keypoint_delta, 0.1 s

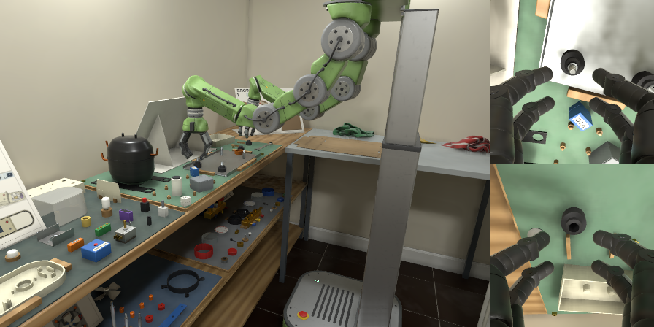R 15 358 1694, -18 98 8, -42 0 -91, 44, tips 18 -30 147, 18 30 147, -18 30 147, -18 -30 147. L -183 355 1262, 0 100 0, 99 0 -17, 40, tips 18 28 147, 18 -28 147, -18 -28 147, -18 28 147. Base. Camera 1248, 1 29 96, 100 -2 0

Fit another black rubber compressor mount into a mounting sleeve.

R497500499501500506497500497t500501500i500500500m500500500r500500500 L500500500t500500500i500500500m500501499r500500500 B500500500
